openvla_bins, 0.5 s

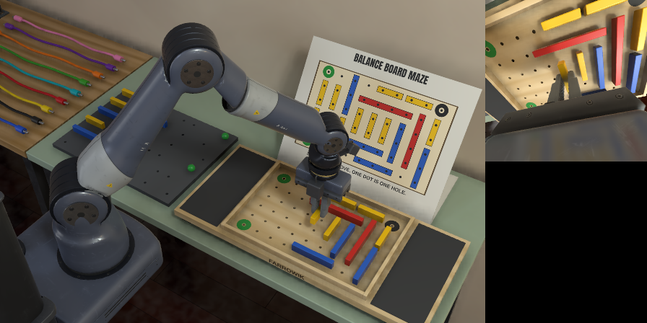R 173 108 1404, 1 73 68, 83 37 -41, 11. Base. Camera 1130, -2 -73 -68

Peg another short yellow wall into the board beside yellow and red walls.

128 144 143 128 128 128 0 128 128 128
